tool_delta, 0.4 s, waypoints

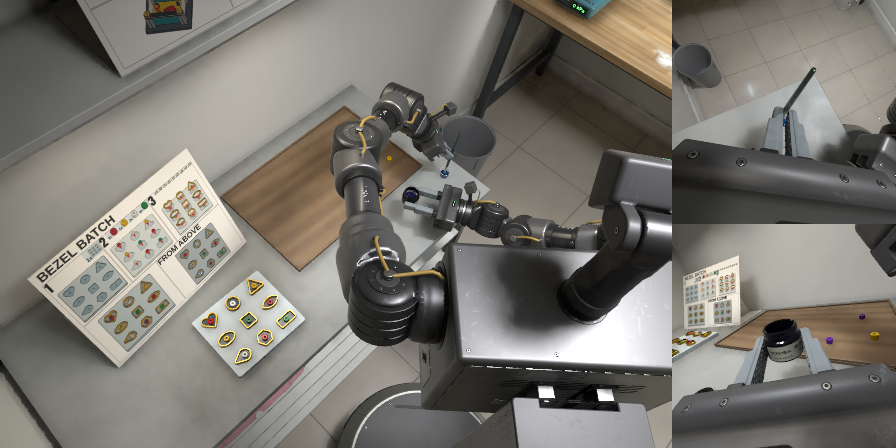R 243 1179 796, -96 0 30, 30 0 96, 42. L 349 1167 935, 63 77 8, 14 0 -99, 5. Base. Camera 1267, 4 86 52, 100 -4 0

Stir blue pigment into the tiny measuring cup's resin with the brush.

R500499501500500500491 L503499501500500500495 B500500500
